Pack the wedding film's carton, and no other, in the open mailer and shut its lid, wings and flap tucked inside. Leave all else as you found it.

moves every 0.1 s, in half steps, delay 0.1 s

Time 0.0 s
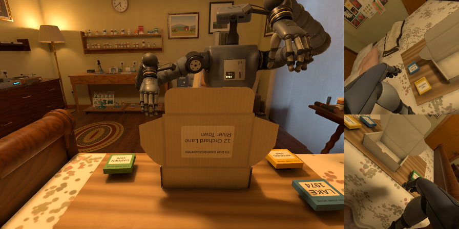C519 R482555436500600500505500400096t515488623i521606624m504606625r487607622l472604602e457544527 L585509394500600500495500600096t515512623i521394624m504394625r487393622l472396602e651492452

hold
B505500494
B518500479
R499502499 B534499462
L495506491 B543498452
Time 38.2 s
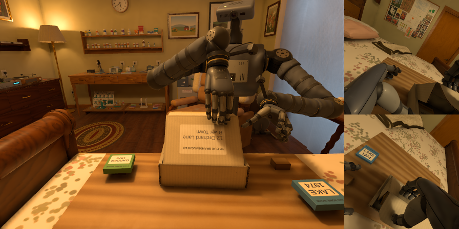C519 R538542380501598518492518402050t515514625i520580626m504580625r488580622l473582610e486524446 L570556380421541454457517589096t515512623i521394624m504394625r487393622l471396602e675554439

Ri501500500 L495506461507536483500e528440480
Rm500499500 L494506460507536483500e520436477
L492504458508534485500e511430474
L492506461508534485500e503422470
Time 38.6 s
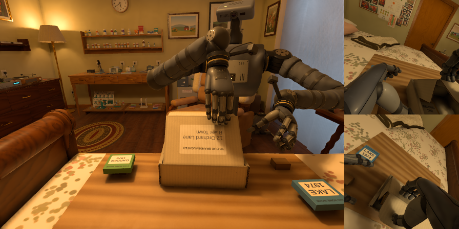C519 R538542380501598518492518402050t515514624i521580626m503580626r488580622l473582610e486524446 L568558373417552478484515597096t515512623i521394624m504394625r487393622l471396602e680541434

Rm501499500 L491506463508534485500e493406466
L488508462508532485500e481390463
Rt501501500 L485510465506532486500e457378461
Re499500501 L479516479508530488500e437368465
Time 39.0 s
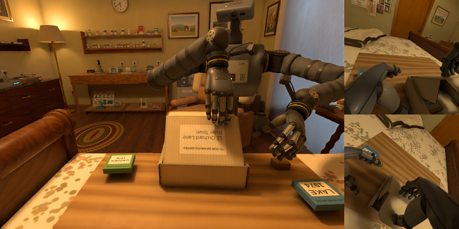C519 R538542380501598518492518402050t515514624i521580626m504579626r488580622l473582610e486524446 L566560366421561502510510599096t515512623i521394624m504394625r487393622l471396602e675519426

Rm500499499 L484510479505520490500e421366474
L489504470499510493500e406380485
L490502468499510493500e396400494
L480514475505522490500e380436495
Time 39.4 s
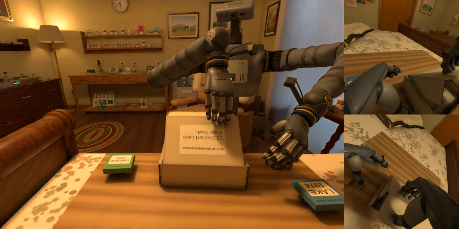C519 R538543380501598518492518402050t515515624i521580626m504579625r488580622l473582610e486524446 L563562362425565513524508597096t515512623i521394624m504394625r487393622l471396602e656494422

L473520473506526486500e394488493
L464532481506522486500e420528491
Rt499500501 L462536491505516490500e438542491
Rm500500501 L462534502503510497500e461540495
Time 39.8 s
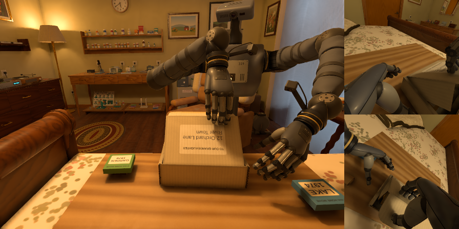C519 R538543380501598518492518402050t516515624i521580626m504579625r488580622l473582610e486524446 L557567357435570529541501591096t515512623i521394624m504394625r487393622l471396602e637496421

L467528508e485536495
L480518507e497522497
Rt500500499 L494506503499498499500e503504500
hold
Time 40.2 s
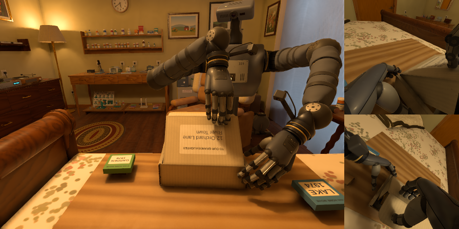C519 R538543380501598518492518402050t515515625i521580626m504579626r488580622l473582610e486524446 L551572359436570531544500590096t515512623i521394624m504394625r487393622l471396602e635501420

hold
hold
hold
Rm500500499
R499502501499500501500
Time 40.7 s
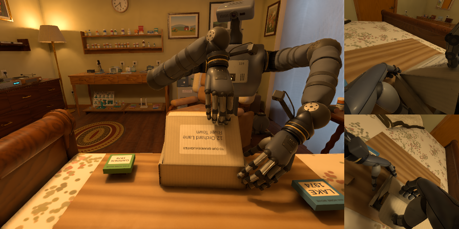C519 R538543380501598518492518402050t515514624i521580626m504579625r488580622l473582610e486524446 L551572359437571531543500590096t515512623i521394624m504394625r487393622l471396602e635501420

R500504506493500501500 L500500503
R501508507487500501500 L500500506
R500506506486500499500m500500501 L500498506e513502499
R500506503487500501500t499499501 L500498506
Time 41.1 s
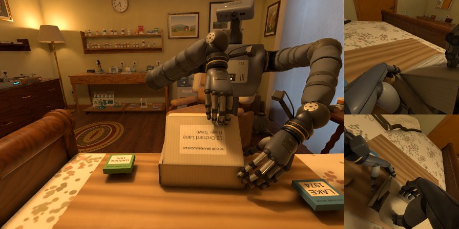C519 R538543380501599511492511401050t515515624i521580626m504580625r488580622l473582610e484526448 L551572360437571530543500590096t515512623i521394624m504394625r487393622l471396602e637501420

R500506500487500501500
R500506497487500501500e485500510 L501500501
R499506499487500501500 L500500503e511508498
R500508500487500501500 L501500504e511506498
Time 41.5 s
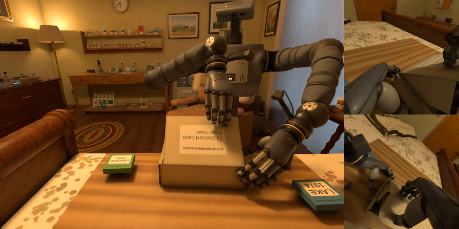C519 R538544380500600501492501400051t515513625i521580626m504580626r488580622l473582610e481527450 L551572360437571531543500590096t515512623i521394624m504394625r487393622l471396602e638501420

R500512500487502501500
R500514500487500501500 L500500503
R499514499487500501500t500501499 L500500503
R499516499489500502500 L500500503
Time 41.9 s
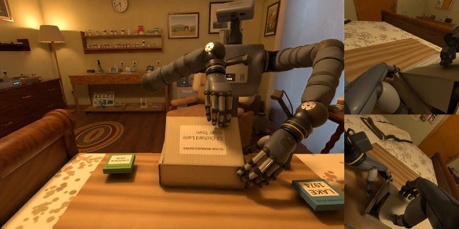C519 R538546380500600492492492401052t515513625i521580626m504580626r488580622l473582610e479529452 L551572361437571531543500590096t515512623i521394624m504394625r487393622l471396602e639501420

R499518499487500501500t500502499
R499522496487500501500t500503500
R499528493486500502500
R499534490487500501500t501504500 Li500502501
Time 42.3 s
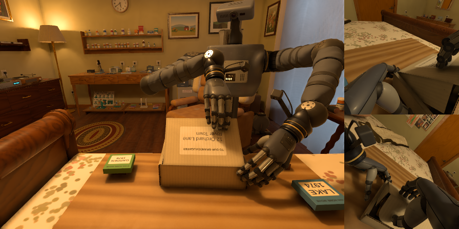C519 R538550379499598483492483402053t514511624i521580626m504580626r488580622l473582610e477533455 L551572361437571530543500590096t515512623i521393623m504394625r487393622l471396602e639501420

R499534493487500501500t501505500
R499530496487500501500t502506500
R500524500487500501500t501506500i500498500m500499500r500496500l500497500 Li500505501
R500520503486500502500t501509499i499496499m500497499r500494500l500494500 Li500505502
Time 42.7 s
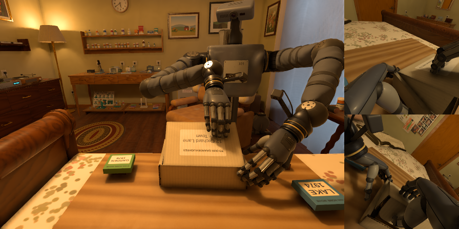C519 R538556378498597474493474404053t514511624i521580626m504580626r488579622l473581610e476537458 L551572361436571530543500590096t515512623i521392623m504394625r487393622l471396602e639501420

R500522506486502502500
R500522506487502501500t501509500i500497500 Li500504501
R501524507489500499500 Li500506502
R501522507490500501500
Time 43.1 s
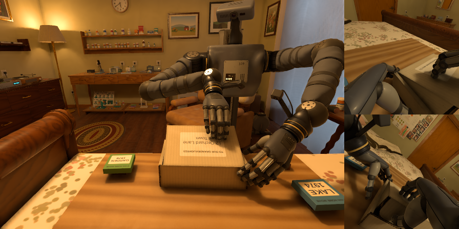C519 R538559379497593464493464407051t514512624i521578625m504579625r487575622l473576610e474541461 L551572361436571530543500590096t515512623i521394624m504394625r487393622l471396602e639501420

R500516503
R500510500 Li501505501
Rt501508500i500498500
Li501506501
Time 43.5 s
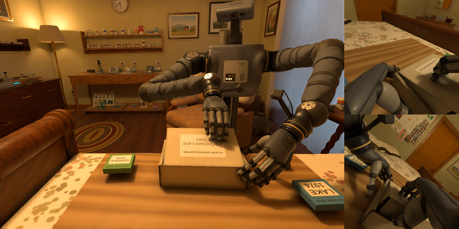C519 R538561380497592462493462408052t514512625i521578625m504580625r487575622l473576610e474542463 L551572361436571530543500590096t515512623i521395624m504394625r487393622l471396602e639501420

Li501507502
Li500509503
Rt501505500i500499500m500498500r500499500 Li500511503
R500504503509500498500t500501500m500499500 L499500499i500512503
R500504506514500498500t500499500i500501500m500501500r500501500l500501500 L499502496i500512503
R500504506517500498500t500499500i500503500m500502500r500503500l500503500 L497502494i501510502
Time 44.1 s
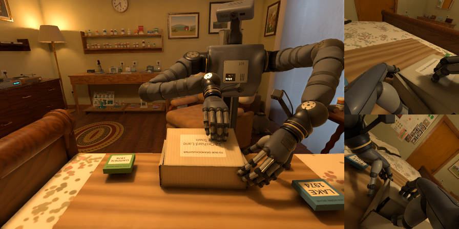C519 R538560380497594465493465407054t514510625i521578626m504580625r487576622l473576610e474541462 L551571360436571530543500590096t515512623i521401626m504394625r487393622l471396602e639502420

R501504507518500500500t500498500i500504500m500504500r500504500l500504500 L499502496
R500504508520502498500t500496500i500506500m500504500r500505500l500506500 L500502497i500505501
R500506508517502498500t501494500i500510500m500508501r500512500l500512499 Li500505501
R500518508514500498500i500510500m500507501 Li499504501
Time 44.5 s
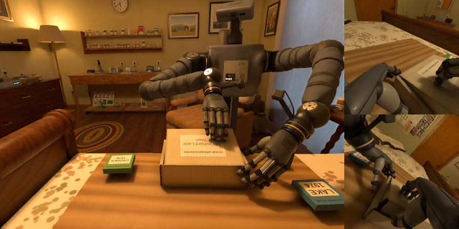C519 R539560382498597476492476403063t514507625i521584625m504586625r487581622l473582610e475539460 L551572359436571530543500590096t515512623i521406627m504394625r487393622l471396602e638502420

R500528508513500499500i500508499m500506500r500508499 Li499503500
R500532506t501500500i500502500r500502499 Li499501500
R501530504506500500500i500498500l500501500
R500526503m499500501e498504504 Li499500500
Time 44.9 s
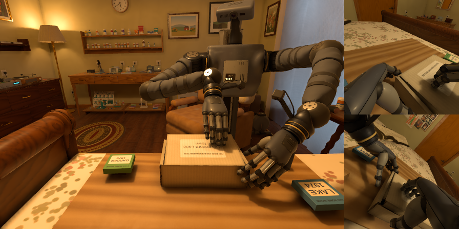C519 R539565384498598482492481402074t515504625i521592625m504593625r487590621l473591609e475541461 L551572359436571530543500590096t515512623i521406627m504394625r487393622l471396602e638502420

R500522500i500497500m500499501e498504504
Rm500498501e499500501
R500510500m500497501
L499502499i501501500
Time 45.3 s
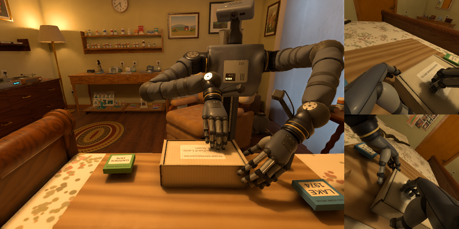C519 R539567384498598481492481402072t515504625i521590625m504593625r487590621l473591609e475541461 L551572359436571530543500590096t515512623i520405627m504394625r487393622l471396602e638502420

Rm500496501
Rm500496501 Li501499500
Rm500495501
Li500498500
R499498501t500490499i500510500m500506501r500510500l500508496 L509494498i500492498
R499474501t500483498i500514500m500514501r500517500l499513494 L526480496i500491498
R493446507m500517500 L543466497i500492498
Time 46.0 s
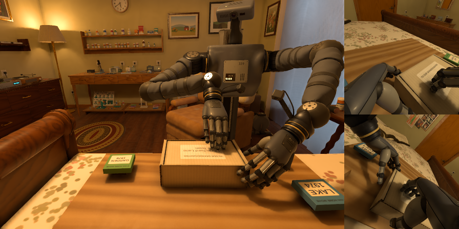C519 R539567385498598482492482402080t515500625i521595626m504595626r487596622l473594607e474540460 L552571359437571531543500590096t515512623i521400626m504394625r487393622l471396602e640501420

R483426517i500507499m500509499r500507500l499507496 L554456500
R468428534m500502499l500503498 L556448509e556460509
R453440547m500498499 L551442519e563452516
R444448558m500499500l500501500 L548438527
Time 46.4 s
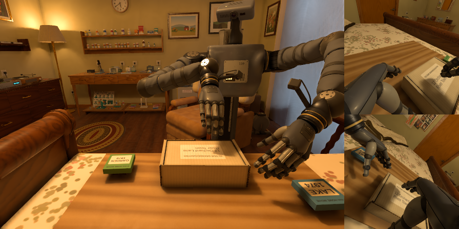C519 R534552389498598483492483402096t515487623i521604625m504607625r487607622l472604602e469533464 L564561360436571530543500590096t515512623i521395624m504394625r487393622l471396602e652491422

R441452560 L548438532
R449458554 L541446531
R462468539 L531458523
R477480523 L519476512
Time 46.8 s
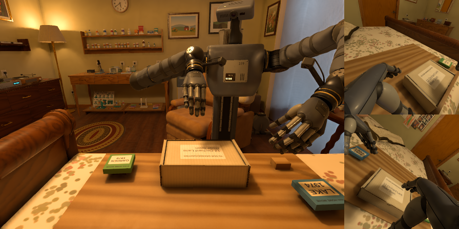C519 R522543401499598482492482402096t515487623i521604625m504607625r487607622l472604602e460528475 L573549366436571530543500590096t515512623i521395624m504394625r487393622l471396602e661480428

R490492509 L508492503
hold
hold
hold
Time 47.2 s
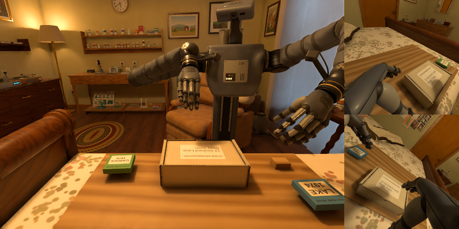C519 R520541403499599483492483402096t515487623i521604625m504607625r487607622l472604602e459527476 L574547367437571530543500590096t515512623i521395624m504394625r487393622l471396602e662479429

R500500500
hold
hold
hold
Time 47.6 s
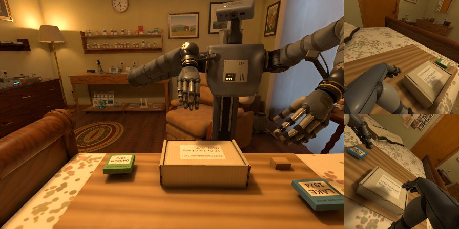C519 R520541403499599483492483402096t515487623i521604625m504607625r487607622l472604602e459527476 L574547367437571531543500590096t515512623i521395624m504394625r487393622l471396602e662479429

hold
hold
hold
hold
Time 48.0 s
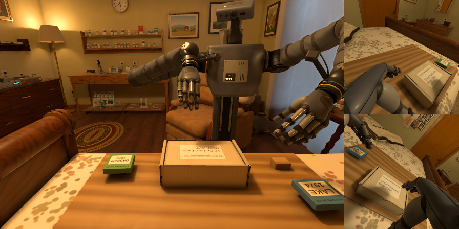C519 R520541403499599483492483402096t515487623i521604625m504607625r487607622l472604602e459527476 L574547367437571531543500590096t515512623i521395624m504394625r487393622l471396602e662479429

done
